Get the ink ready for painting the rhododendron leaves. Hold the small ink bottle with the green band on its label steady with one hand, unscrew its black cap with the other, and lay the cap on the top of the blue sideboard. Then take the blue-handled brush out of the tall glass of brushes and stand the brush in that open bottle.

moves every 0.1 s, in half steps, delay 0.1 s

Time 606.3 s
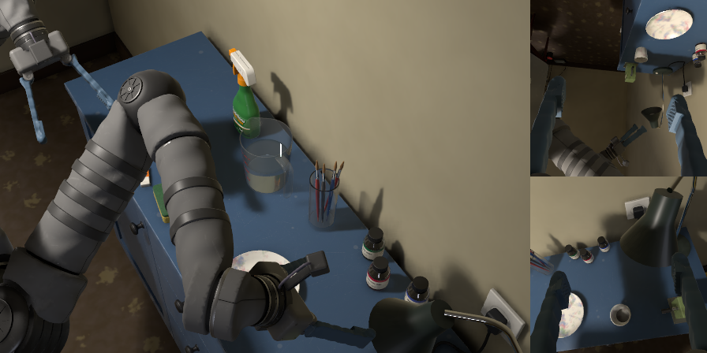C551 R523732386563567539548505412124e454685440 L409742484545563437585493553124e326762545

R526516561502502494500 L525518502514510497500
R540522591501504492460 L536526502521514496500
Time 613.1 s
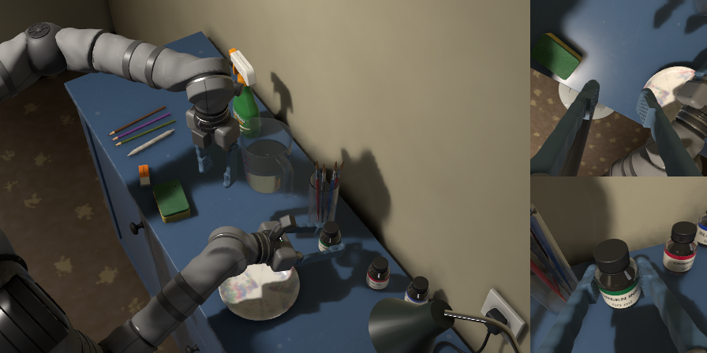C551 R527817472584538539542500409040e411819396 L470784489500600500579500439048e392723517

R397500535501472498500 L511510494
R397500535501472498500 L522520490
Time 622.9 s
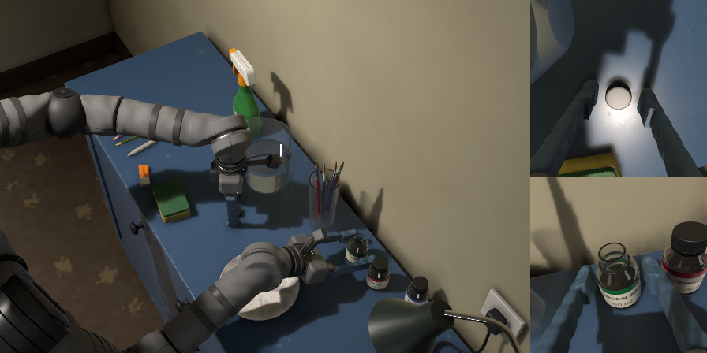C551 R545826470583537541544500410058e426818394 L476830500500600500495500400050e393756509

R454470476 L515418489501526492500
R448460474503500503500 L530414480504552484500
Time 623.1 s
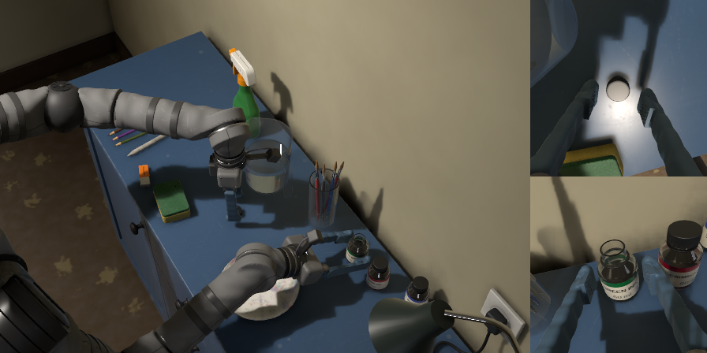C551 R541824468583537541544500410058e422819392 L477823499502600500489500401050e393753511

R451452471508500508500 L545416471509574478500
R459436470518500514500 L554416464514592471500
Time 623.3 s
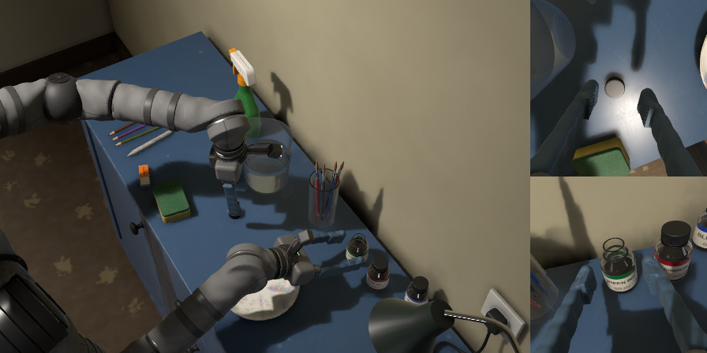C551 R537820466583538541544502410058e420820390 L480816497508600502470504405050e393749512

R466426468526498520500 L560414460519600469463
R470414468532498527500 L563412459526602470500
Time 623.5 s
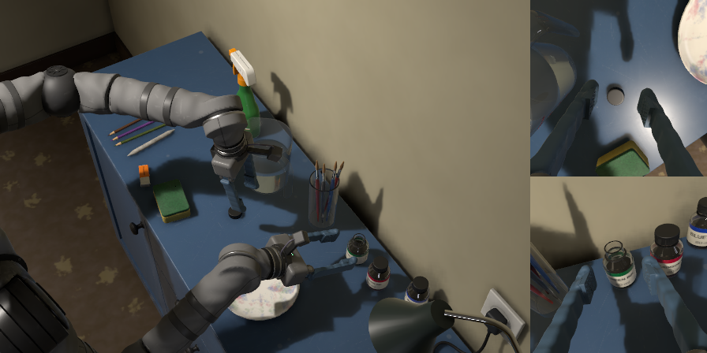C551 R534814463581539544543511411058e420820387 L485808494518598503444513418050e393745514

R472410469533498529500 L564410457530604469500
R474408469533498531500 L564410457537602470500e506460500
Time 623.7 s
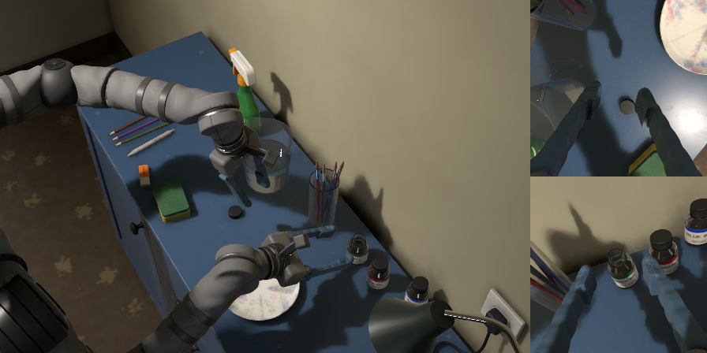C551 R531807460577542548542523412058e422820385 L491801490528596504424525440018e394741514

R474408469533500531472 L564410457541600470500
R474408469532500533500 L565408458547598470500
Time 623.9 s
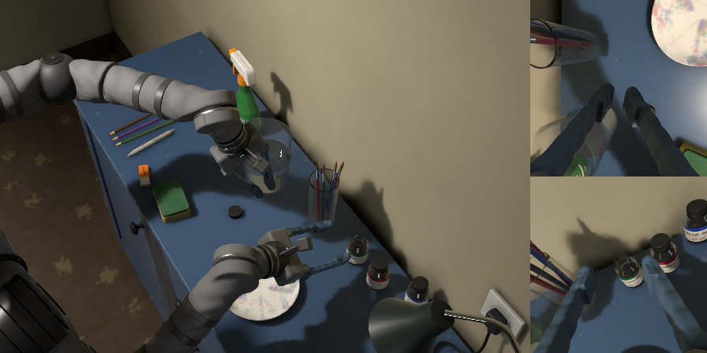C551 R529799458573543553540535415058e426819384 L496793487538592506413538469013e394738514

R475408468531500535500 L565408458554596470500
R475406468531500535500e566480513 L563410459560592471500
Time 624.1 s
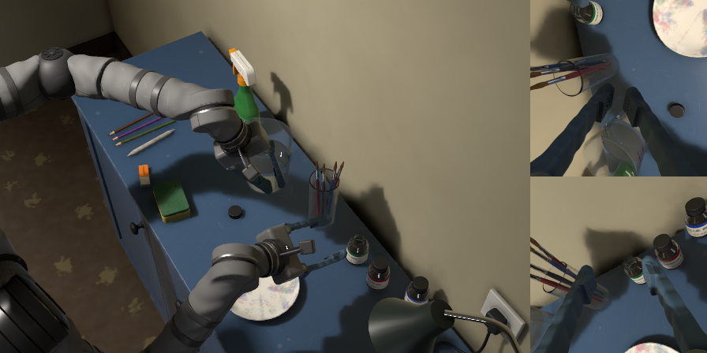C551 R526791455569545557536547419043e430818384 L502785483548588507412548501013e395734513

R475408468528500536500e571476523 L562414461564590473500
R474408469528502538500e574470531 L563424474567586474500
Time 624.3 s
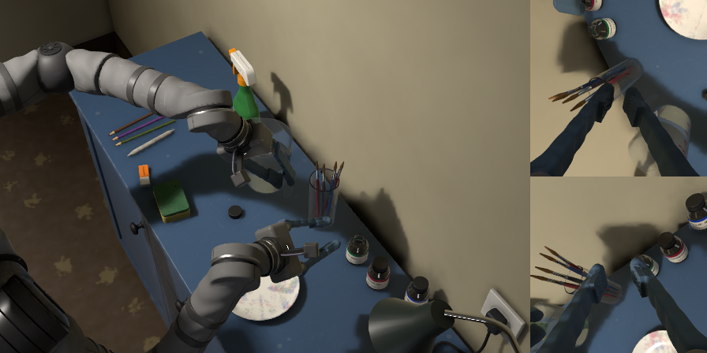C551 R524783452564547561530557424030e435816386 L507777480557582509421551534013e396729512

R475408468528502538500e580462536 L563436490572584474500
R475406468527502539500e587456536 L563458509576580473500
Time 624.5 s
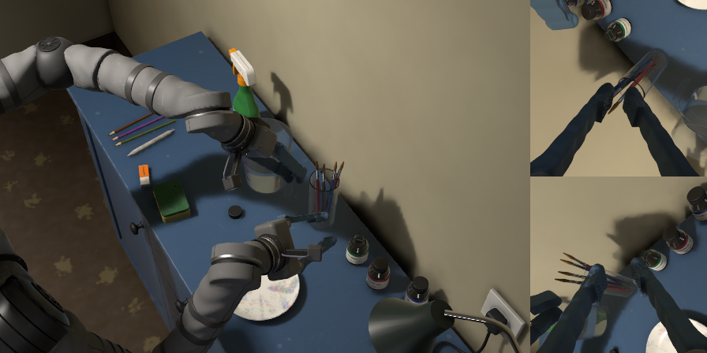C551 R522775449559549564523566428030e442814389 L513771478565575510437546563013e397726511

R475408468525502539500e590450534 L562474524578576474500
R477414473522502535500e590446518 L559490540577566476500
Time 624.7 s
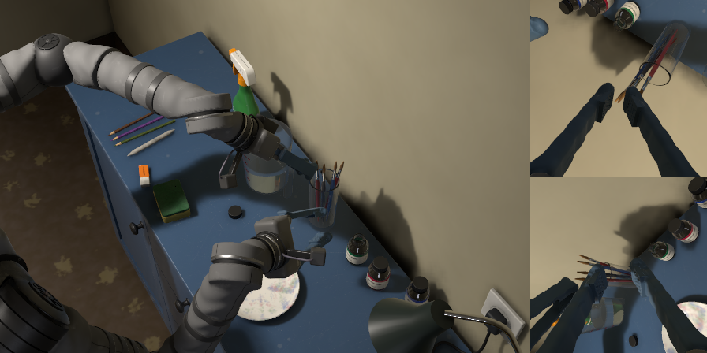C551 R519767446554550567515574434030e449810392 L518769480573568510458533584013e396725511

R480424476519502532500e586450497 L554498547574558479500
R484440480513502525500 L541504541560544482500
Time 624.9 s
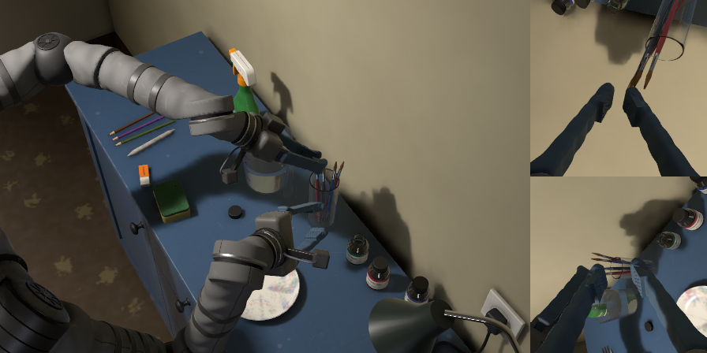C551 R517761444550551570507579438030e456806393 L523768484579561511476514596013e396725511

R489458485509500519500 L529504529544530488500
R493476491 L516504518525516493500
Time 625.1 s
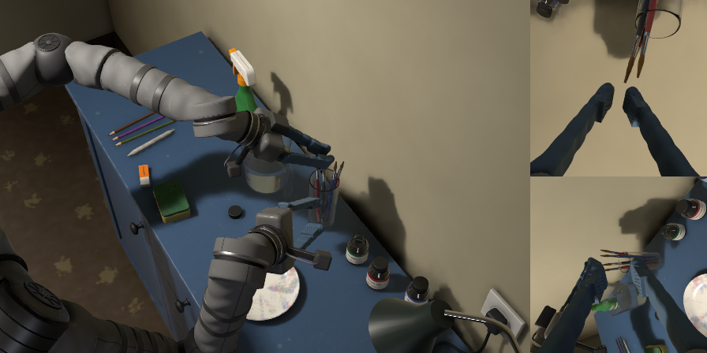C551 R516756443547552571501581441030e461802391 L526769487582556511487500599013e396726512

L508500508
R499496497501500503500
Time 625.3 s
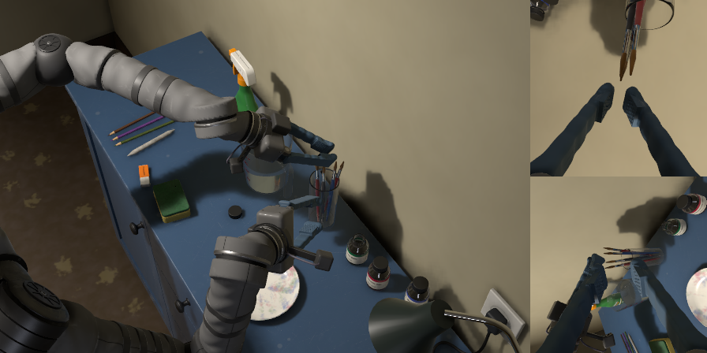C551 R516755442546552572500581442030e463801390 L527769487583554511490495599013e396726512

hold
hold
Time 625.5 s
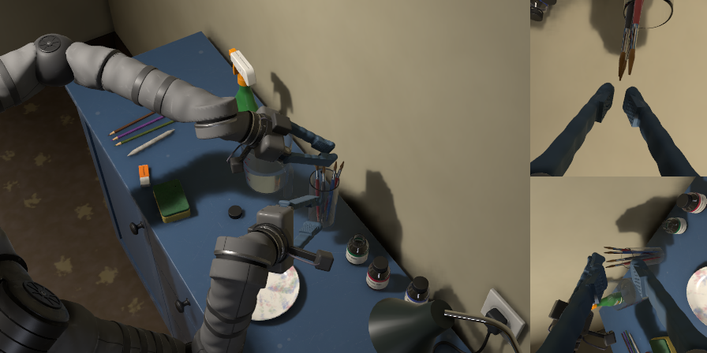C551 R516755442545552572499581442030e463801390 L527769488584554511490495599013e396726512

L502516501500500494500
L504532502500500489500
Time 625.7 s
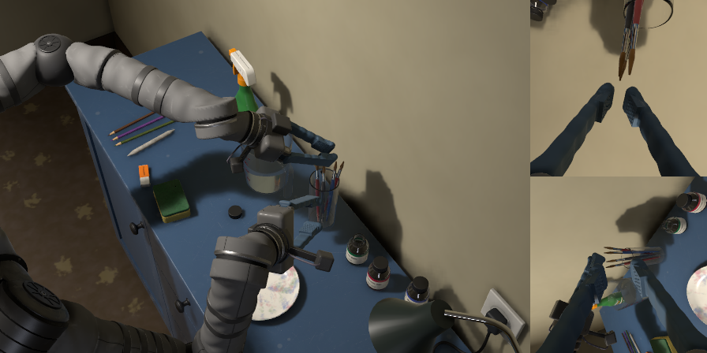C551 R516755442545552572499581442030e463801390 L527769488584553511490495599013e396726512

L506544502501500487500
L506544500
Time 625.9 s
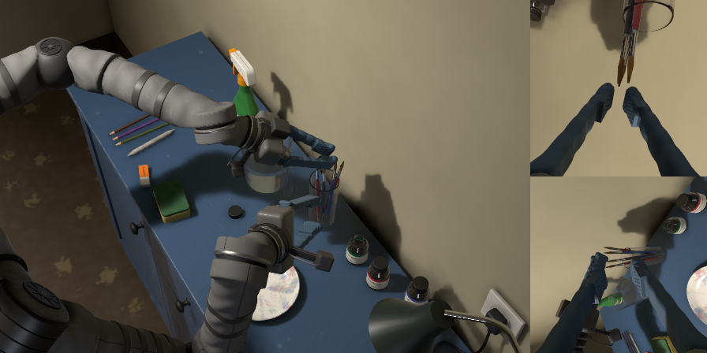C551 R516755442545552572499581442030e463801390 L528773488586550512490495599013e395731513

L508544501
L508544501
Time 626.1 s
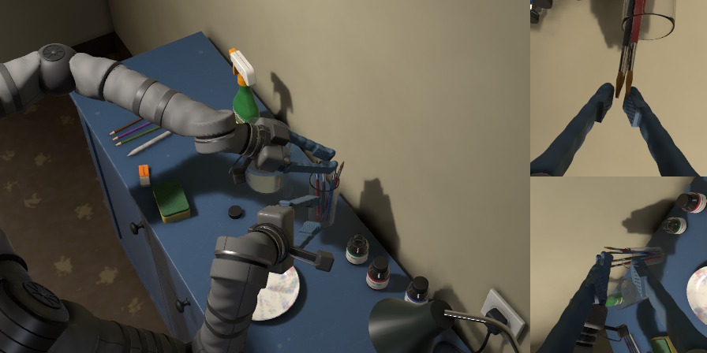C551 R516755442545552572499581442030e463801390 L528776488587549512490495599013e395734512

L509542504
L507536503
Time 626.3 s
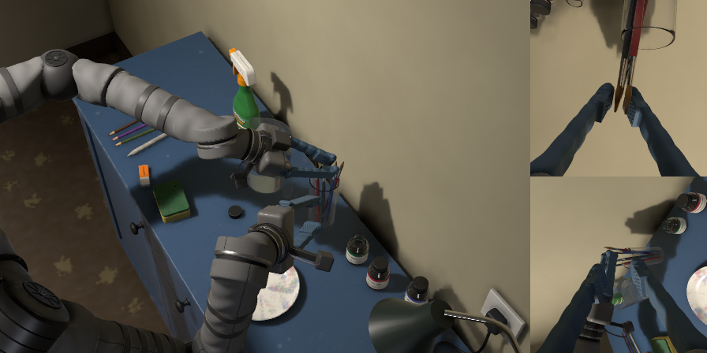C551 R516755442546552572499581442030e463801390 L529780488587549512490495599013e396737511

L506524502
hold
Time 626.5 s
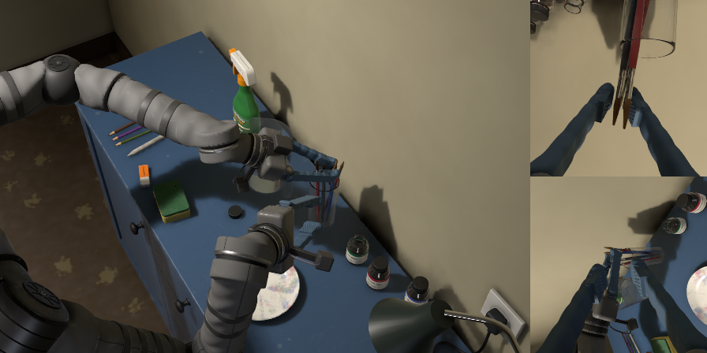C551 R516755442546552572499581442030e463801390 L530783488587548512490495599013e396739511

L500504500
L500502500500500500487
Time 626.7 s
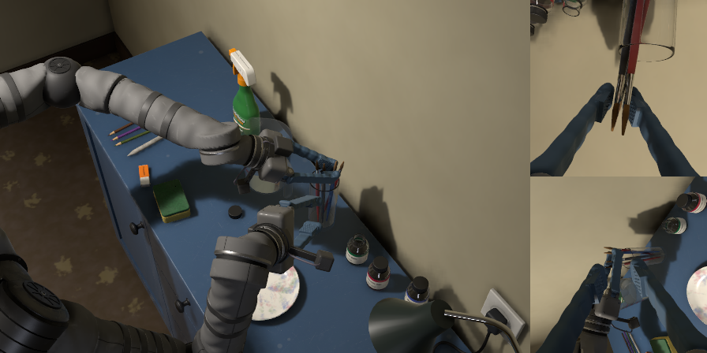C551 R516755442546552572499581442030e463801390 L530783488587548512490495599013e396739510

hold
L500500500
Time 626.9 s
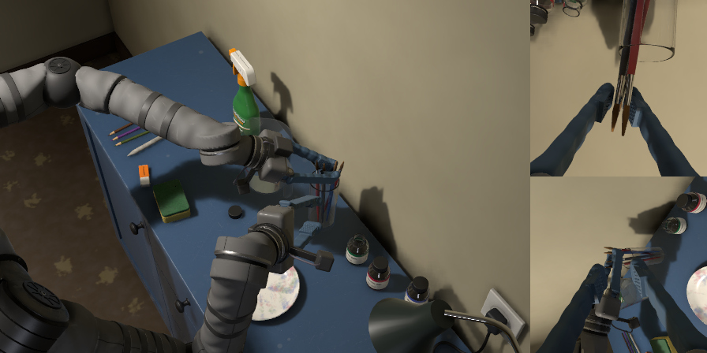C551 R516755442545552572499581442030e463801390 L530784489587548512489495599013e396739511

hold
hold
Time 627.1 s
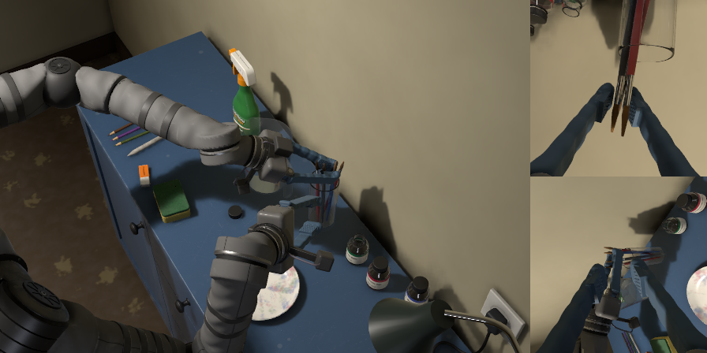C551 R516755442545552572499581442030e463801390 L530784488587548512490495599006e396739511

hold
hold
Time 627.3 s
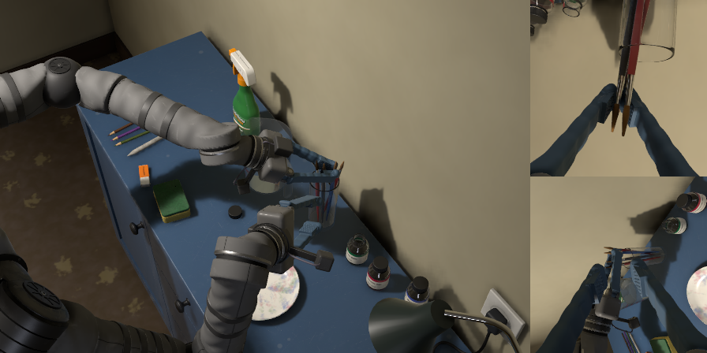C551 R516755442545552572499581442030e463801390 L530783488587548512490495599005e396739511

hold
L501480498
L501460498
L502432496
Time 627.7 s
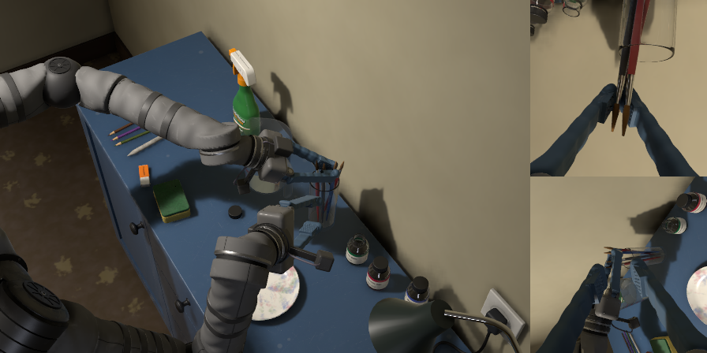C551 R516755442545552572499581442030e463801390 L530782488587548512489495599005e396737511

L503416497e502440501
L504394495e503426499
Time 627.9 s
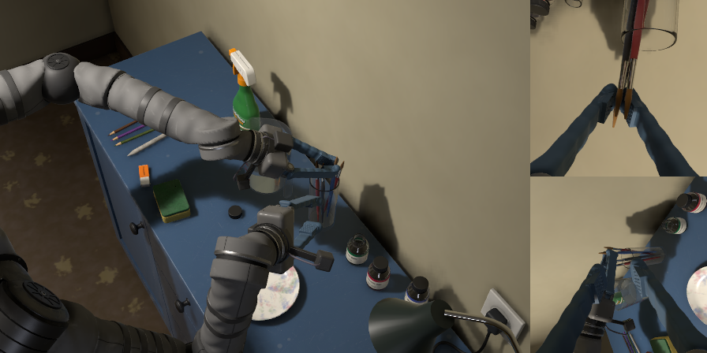C551 R516755442545552572499581442030e463801390 L530776488587548512490495599005e396733511

L505378493e502418494
L506366492e502416490
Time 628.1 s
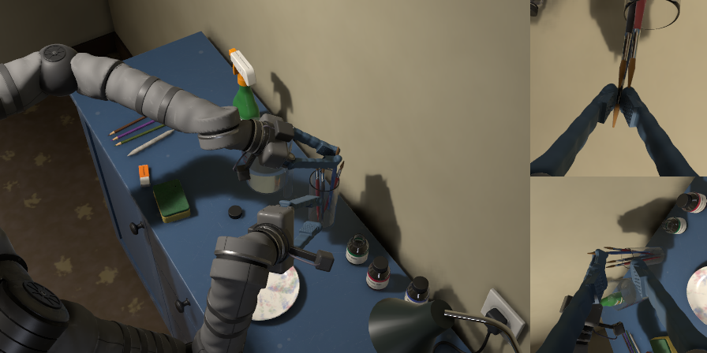C551 R516755442545552572499581442030e463801390 L530767488587548512489495599005e397726511

L506364492
L506374492497500501500
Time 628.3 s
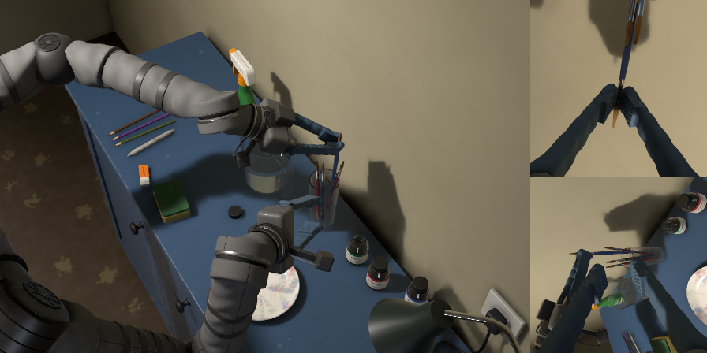C551 R516755442545552572499581442030e463801390 L531755487587548512489495599005e397719510

L504392491491498501500
L498434488473496502500
